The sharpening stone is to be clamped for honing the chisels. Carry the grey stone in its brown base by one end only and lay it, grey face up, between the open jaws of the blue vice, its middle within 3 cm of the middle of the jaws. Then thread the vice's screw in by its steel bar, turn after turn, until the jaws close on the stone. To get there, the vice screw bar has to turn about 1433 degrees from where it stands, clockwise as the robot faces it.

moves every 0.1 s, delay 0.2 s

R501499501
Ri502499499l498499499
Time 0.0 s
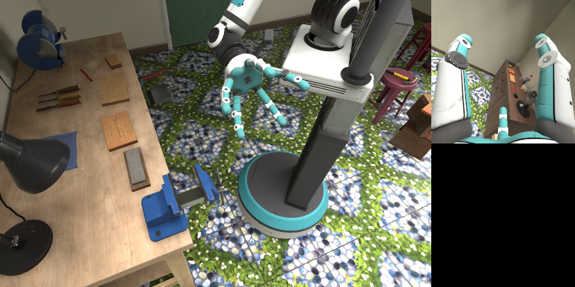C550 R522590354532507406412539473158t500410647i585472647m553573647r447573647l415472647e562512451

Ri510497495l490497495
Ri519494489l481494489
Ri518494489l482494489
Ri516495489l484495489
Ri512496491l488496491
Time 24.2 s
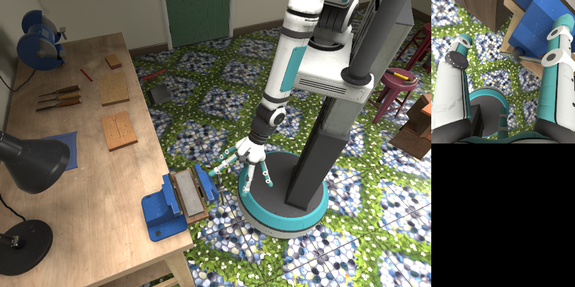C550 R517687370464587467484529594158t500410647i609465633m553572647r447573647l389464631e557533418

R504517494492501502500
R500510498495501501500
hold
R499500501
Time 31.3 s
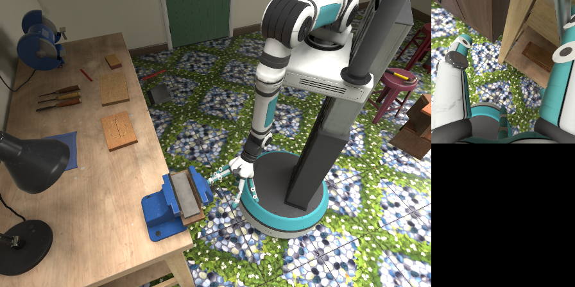C550 R510723374456578455482541589158t500410647i620461622m553572647r447573647l389464631e540570407

R518478453i497501504
R514460464i496497504
R509449477i497493502
R502446497i500489498
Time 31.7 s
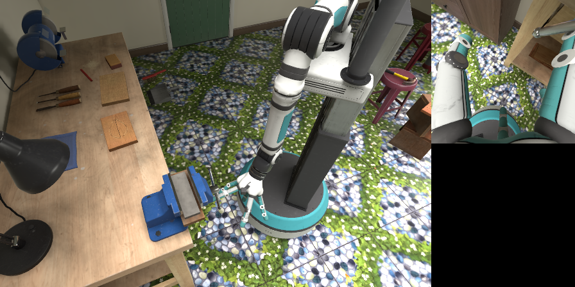C550 R517721356458579456486543589158t500410647i618474627m553572647r447573647l389464631e551572399

R493448516i505488493
R485460532i509488490
R481475542i512490487
R482492541i516494485
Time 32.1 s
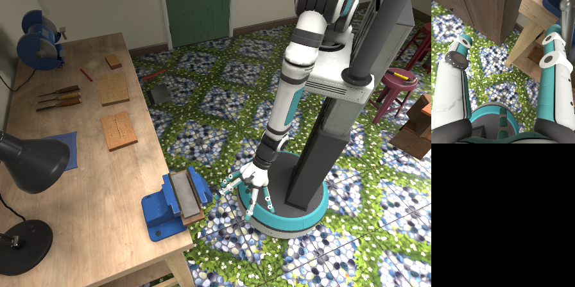C550 R518701358460580456484541590158t500410647i601467640m553572647r447573647l389464631e555553404

R485504533i516497485
R489510524i514500487
R492512517i512502489
R495511512i512503489
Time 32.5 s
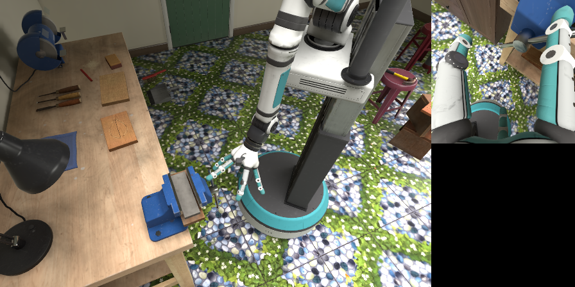C550 R511699372459580456482540590158t500410647i608457631m553572647r447573647l389464631e547548412

R497509509i510505491
R498505507i508507493
Ri506509496
Ri502511500
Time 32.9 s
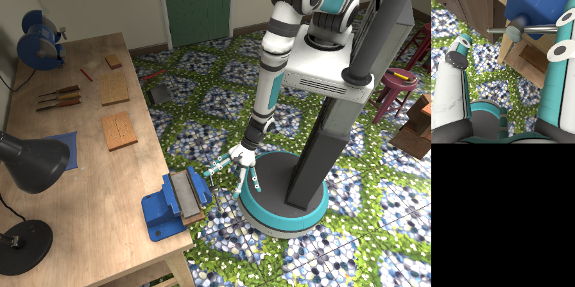C550 R509703376458579456480539590158t500410647i617453621m553572647r447573647l389464631e543552413

Ri503511499
R499501503i503511499
R502495499i503512499l497499497
R506487495i503512499
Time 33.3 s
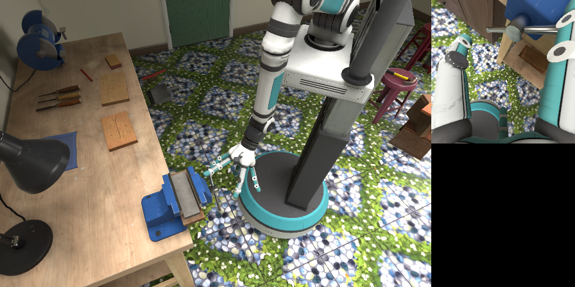C550 R509703377457579456479539590158t500410647i617455622m553572647r447573647l389464631e543552413

R513485493i503511498
R521486494i503506496l498499498
R530485502i500498500
R537485511i498494501
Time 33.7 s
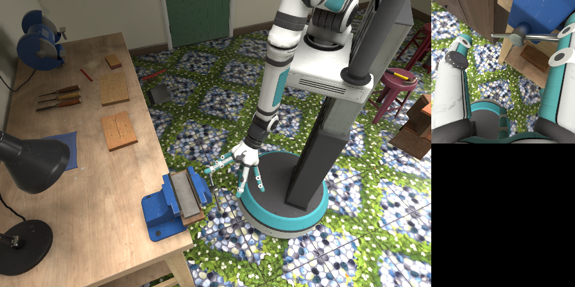C550 R513698375458579456482540590158t500410647i618470626m553572647r447573647l388464630e547548413

R539484517i497493501l500500499
R537483518i497496502
R527486515
R516491509
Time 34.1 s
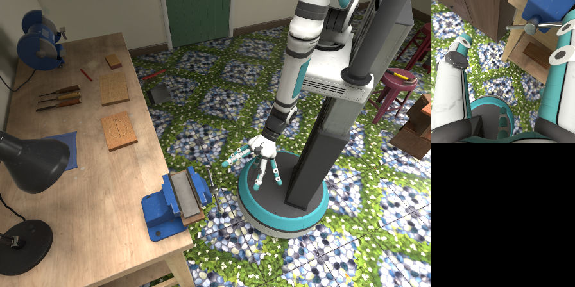C550 R528692379458579456483541590158t500410647i615464628m553572647r447573647l388464630e556541411

R507496505l498499498
Rl498499498
hold
Rl496499496
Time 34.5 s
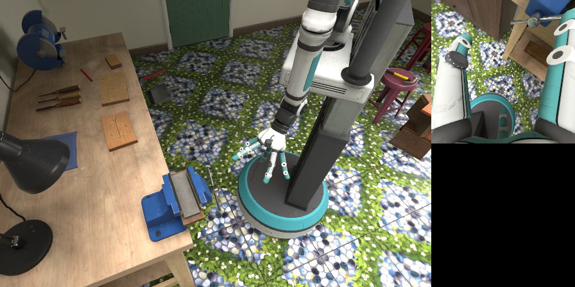C550 R535689383458579456483541590158t500410647i613464629m553572647r447573647l391465633e561537411

hold
hold
Rl498499498
hold
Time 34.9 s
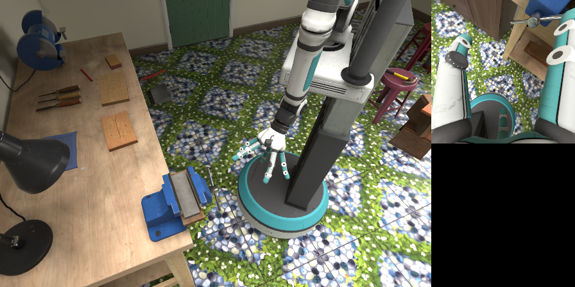C550 R534689383458579456483541590158t500410647i613464629m553572647r447573647l391465633e561537411

hold
Rl496499496
hold
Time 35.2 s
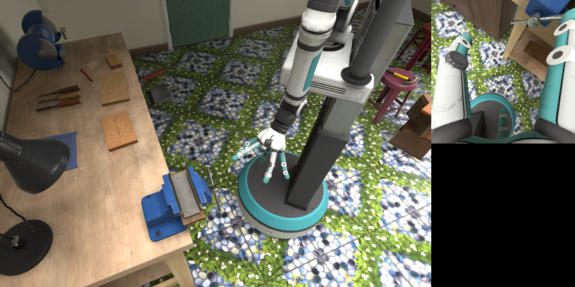C550 R534689383458579456483541590158t500410647i613464629m553572647r447573647l391465633e561537411

hold
Rl498499498
hold
hold
Rl496499496
hold
hold
Rl498499498
hold
hold
Rl496499496
hold
hold
Rl498499498
hold
hold
Rl496499496
done
